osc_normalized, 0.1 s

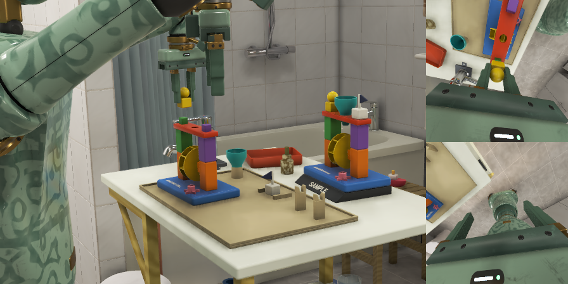R 411 14 340, 0 0 -100, 0 -100 0, 110. L 367 567 237, 0 0 -100, -90 -44 0, 27. Base. Camera 342 -1116 485, 5 98 -21, 100 -6 -4

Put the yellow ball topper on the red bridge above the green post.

[0.000, 0.000, 0.000, 0.000, 0.000, 0.000, -1.00, -0.006, 0.005, -0.024, 0.000, 0.000, 0.000, 1.00, 0.000, 0.000, 0.000]
